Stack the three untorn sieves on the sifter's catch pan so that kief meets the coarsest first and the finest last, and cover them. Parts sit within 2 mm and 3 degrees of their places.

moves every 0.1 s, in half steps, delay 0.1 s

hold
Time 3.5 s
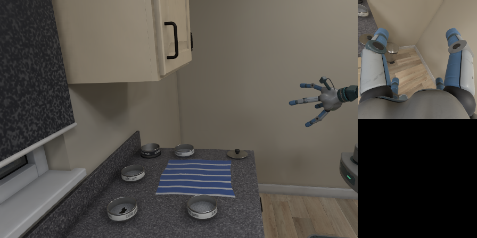C517 R644582539449539577586525544160t500407658i593500658m500593658r407500658e736554499

hold
Re494504513
hold
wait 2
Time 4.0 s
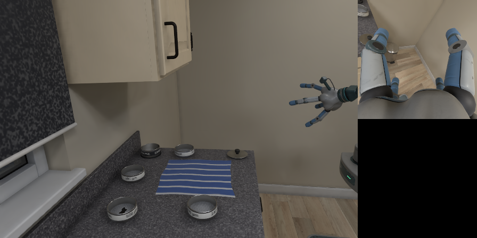C517 R644582539449539577586525544160t500407658i593500658m500593658r407500658e736554501

hold
B505500500
B516500500
B530500500
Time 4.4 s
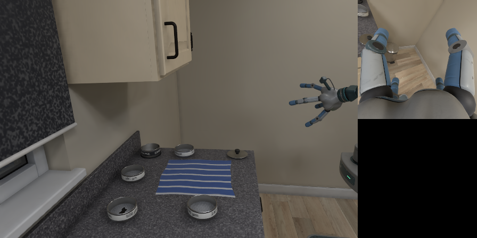C517 R643582539449539577586525544160t500407658i593500658m500593658r407500658e733554502

B541500500
B550500500
B557500500
B560500500
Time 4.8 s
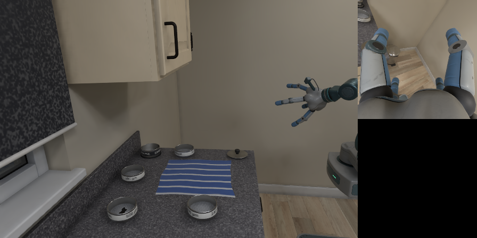C517 R624582544449539577586525544160t500407658i593500658m500593658r407500658e712554507

B560500500
B558500501
B552500501
B543500500
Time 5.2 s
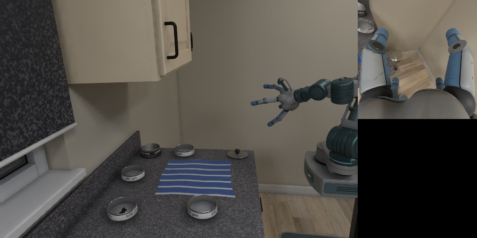C517 R598582550449539577586525544160t500407658i593500658m500593658r407500658e687554513

B532500500
B519500500
hold
hold
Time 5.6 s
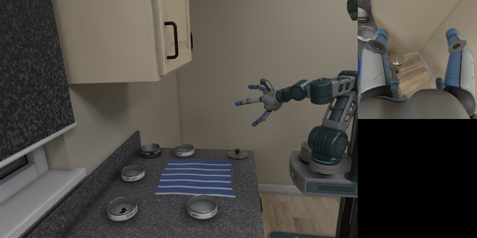C517 R586582553449539577586525544160t500407658i593500658m500593658r407500658e678554515

hold
hold
hold
hold
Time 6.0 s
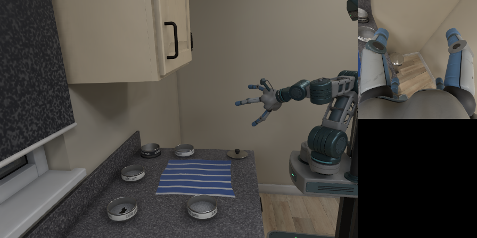C517 R587582553449539577586525544160t500407658i593500658m500593658r407500658e678554515

R482500501498498500500e498498490
R460502501494494503500e496498478
R433506501490488504500e490500475
R417510501487482504500e483506483
